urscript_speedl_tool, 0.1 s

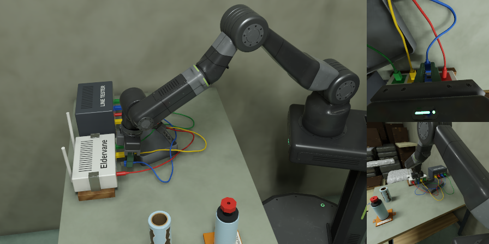R -176 882 943, -15 99 -2, 16 0 -99, 14. Base. Camera 939, 0 61 79, 100 0 0

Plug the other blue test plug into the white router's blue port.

speedl(in_tool([-0.011, 0.005, 0.002, 0.00, 0.00, 0.00]), a=5)
rq_move(255)
set_base([0.000, 0.000, 0.00])
